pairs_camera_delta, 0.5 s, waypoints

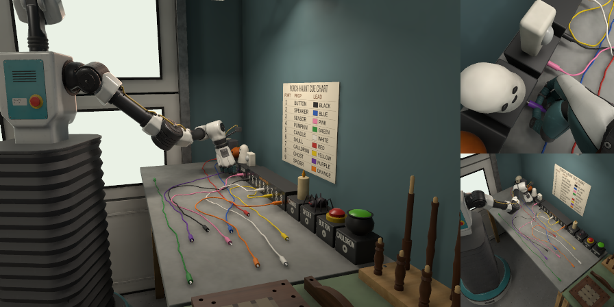R 6 90 1664, 13 73 67, 32 61 -72, 0, tips 17 36 106, 19 56 108, 7 45 62, -10 43 56, -22 42 51. Base. Camera 419, -2 -98 -19

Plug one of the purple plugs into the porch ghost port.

position x=+6 y=-3 z=+2 rotation rx=+0.0 ry=+3.3 rz=+0.8 grip=+1 thumb thumb_x=+5 thumb_y=+25 thumb_z=-17 index index_x=+5 index_y=-23 index_z=-18 middle middle_x=+0 middle_y=+0 middle_z=+0 ring ring_x=+0 ring_y=+0 ring_z=-1 little little_x=+0 little_y=+0 little_z=+0 | base forward=+0 left=+0 turn_left=+0.0
